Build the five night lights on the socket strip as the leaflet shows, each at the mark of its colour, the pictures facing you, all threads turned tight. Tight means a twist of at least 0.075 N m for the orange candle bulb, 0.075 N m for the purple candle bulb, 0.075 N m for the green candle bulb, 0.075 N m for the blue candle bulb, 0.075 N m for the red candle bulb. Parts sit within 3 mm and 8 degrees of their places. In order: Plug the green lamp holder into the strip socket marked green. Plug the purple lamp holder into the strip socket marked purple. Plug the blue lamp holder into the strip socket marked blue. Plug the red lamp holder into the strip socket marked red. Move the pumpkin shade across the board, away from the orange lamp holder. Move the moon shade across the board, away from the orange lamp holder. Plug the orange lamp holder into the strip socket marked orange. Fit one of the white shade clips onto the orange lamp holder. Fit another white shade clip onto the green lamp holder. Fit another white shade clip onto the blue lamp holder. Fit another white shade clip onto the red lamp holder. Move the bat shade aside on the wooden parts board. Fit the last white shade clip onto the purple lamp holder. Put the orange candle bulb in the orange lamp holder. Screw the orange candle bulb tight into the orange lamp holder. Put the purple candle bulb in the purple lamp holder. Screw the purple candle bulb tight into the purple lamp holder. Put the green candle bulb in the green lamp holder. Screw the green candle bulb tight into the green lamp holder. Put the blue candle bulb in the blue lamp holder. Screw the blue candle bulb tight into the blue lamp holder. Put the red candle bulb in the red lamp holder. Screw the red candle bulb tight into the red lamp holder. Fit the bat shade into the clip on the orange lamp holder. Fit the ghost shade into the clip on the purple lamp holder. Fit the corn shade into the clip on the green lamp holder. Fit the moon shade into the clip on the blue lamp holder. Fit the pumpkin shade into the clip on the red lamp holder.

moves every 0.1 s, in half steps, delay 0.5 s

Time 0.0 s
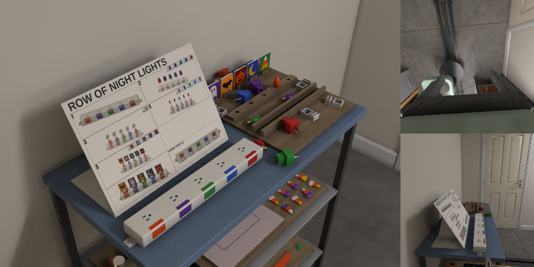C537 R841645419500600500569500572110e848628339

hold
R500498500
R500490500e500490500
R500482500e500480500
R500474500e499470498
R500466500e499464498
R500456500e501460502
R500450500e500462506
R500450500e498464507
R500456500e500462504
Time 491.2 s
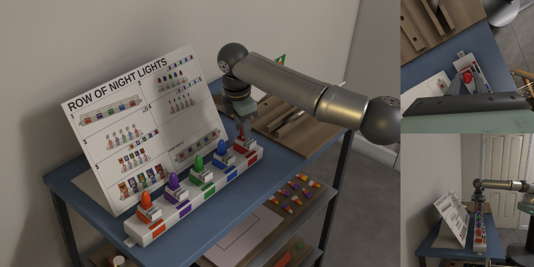C537 R529687497516598507539500408030e593636441

R499500503500424500500
R498498501501412502500e511492461
R498498501501406502500
R498500501502404499500
R498500501502404499500e513480472
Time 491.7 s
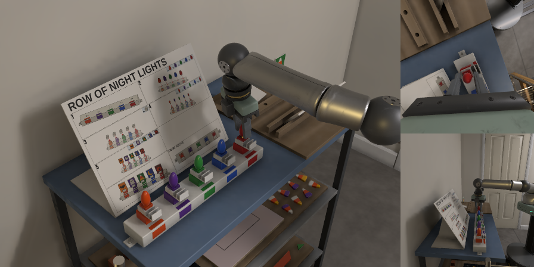C537 R529686497515598508549500413030e593635440

R500500500500404500500
R500500500500404500500e512474482
R497498499500404500500
R497500499502404499500e509468501
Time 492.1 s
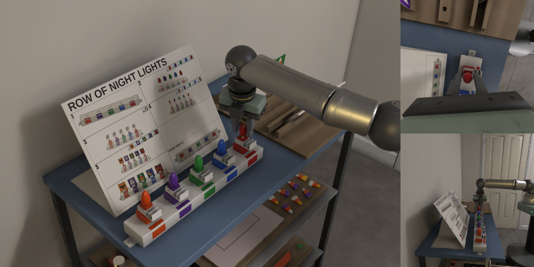C537 R528686498508599515588500452030e595633432

R499500498502404499500
R499500498500402500500e507466517
R500498500500404500500
R499500498500404500500e503470529
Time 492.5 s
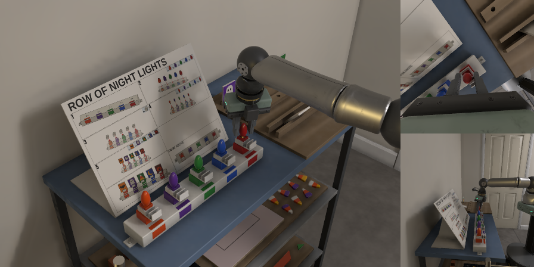C537 R528686498496599516597500524030e598628427

R499500498500404500500
R499500498500404500500e498480539
R502500499500404500500
R501500497500404500500e496490540
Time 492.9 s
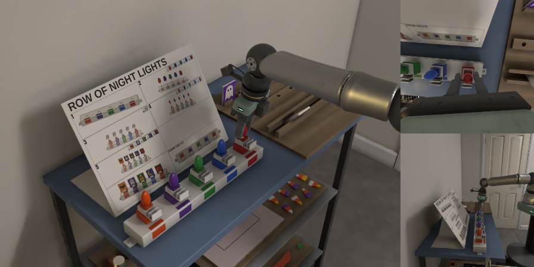C537 R528686497485598508548500588030e600620429

R500498500500404500500
R502500499500404500500e494500539
R502500499500404500500
R501500497500404500500e492508535
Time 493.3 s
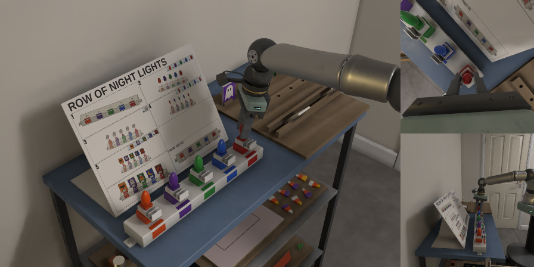C537 R528686497483598497485500599030e601614436

R502498499500404500500
R502500499500404500500e494512528
R501500502498408501500
R501502502498416501500e495512519
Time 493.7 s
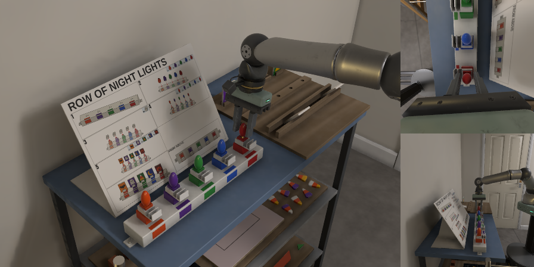C537 R528686497489598486422500563030e600613445

R503500501501436502500
R502500499500460500486
R500500500500480500500
hold
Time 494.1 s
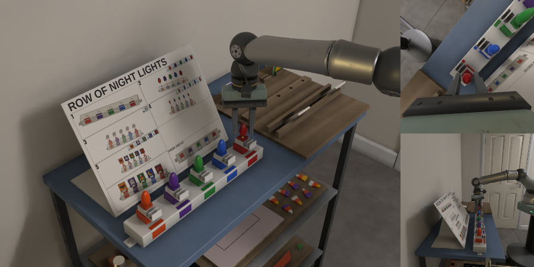C537 R528686496503599483401500485030e598615453

hold
hold
R500502500500500500495
hold
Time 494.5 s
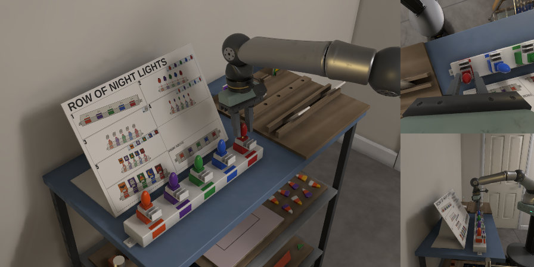C537 R529686496510598486420500440022e597616456

hold
R500502500500514500500
R501504502502528499500
R498504501502546499500e500502489
R498504501500564500500
R498504501500574500500
R498504501500578500500e504494477
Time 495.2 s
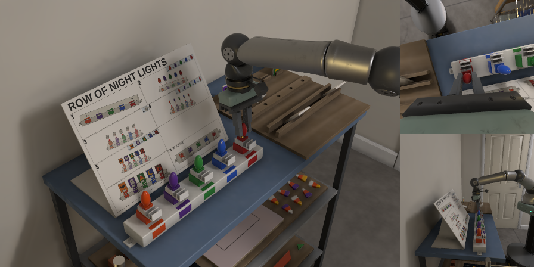C537 R528686497511598486422500437020e597616456

R498504501502578499500
R498504501502580499500
R499504503500580500500e504496471
R499504503500580500500
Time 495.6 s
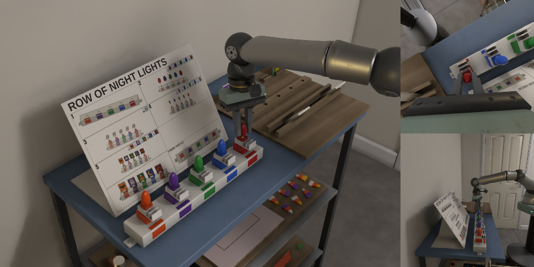C537 R528686496506598483406500467020e598615454

R499504503500580500500
R499504503500580500500e504504466
R499504503500580500500
R499504503500580500500
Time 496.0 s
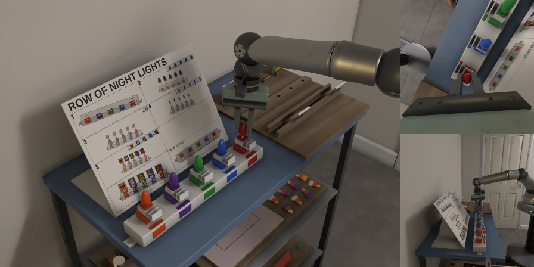C537 R528686496495599483403500525020e599613449

R499504503500580500500e501516463
R499504503502580499500
R499504503502580499500
R499504503500580500500e497524471
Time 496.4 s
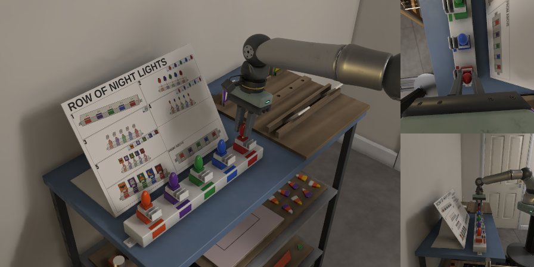C537 R528686497486598488435500576020e600613442

R501504502500580500500
R501504502500580500500e495530476
R501504502500580500500
R501504502500580500500
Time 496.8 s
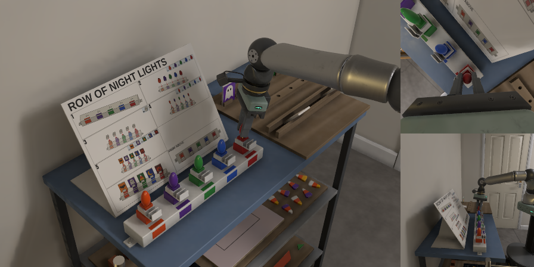C537 R528686497483598498490500599020e601615435

R501504502502578499500e492536490
R501504502502578499500
R500504500500580500500
R501504502500580500500e488530509
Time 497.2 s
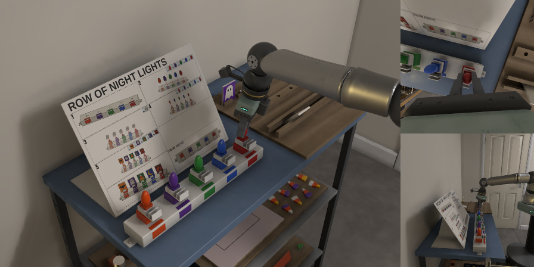C537 R528686497484598507541500591020e600620429

R500504500500580500500
R500504500500580500500
R500506500501580502500e487522522
R500506500501580502500
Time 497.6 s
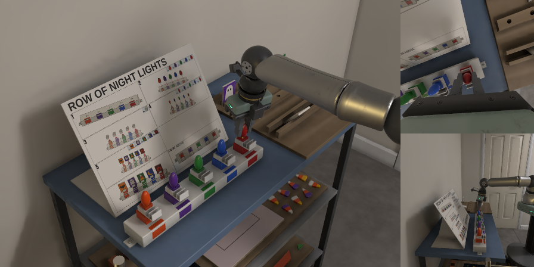C537 R528686498492598516589500545020e599627427

R500506500501580502500e489520526
R500506500501578502500
R499506498501576502500
R500504500501570502500
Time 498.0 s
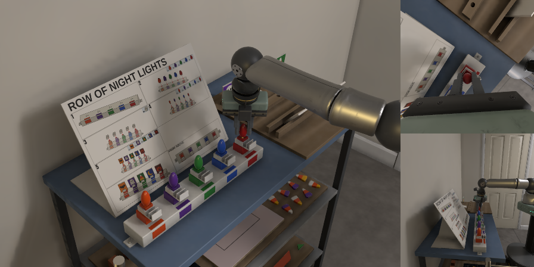C537 R528686498503598517599499486020e596631430

R498504501500554500500e494510524
R498504501500536500510
R498504501501518502500
hold
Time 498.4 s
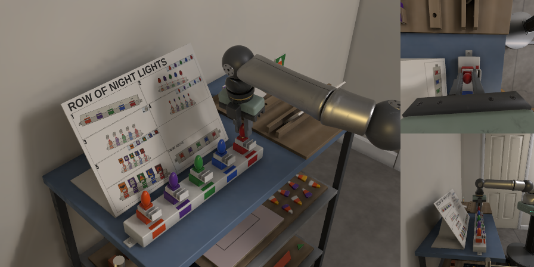C537 R529687498512598513574500432020e594635436

hold
hold
hold
R500500500500486500500
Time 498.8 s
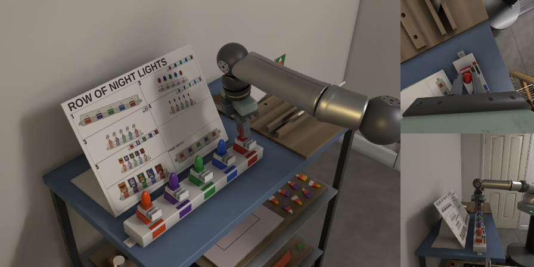C537 R529687497517598507540499409029e593636441

R500500500500466500500
R499498498500444500500e507498474
R498498501500424500500
R498500501500410500500
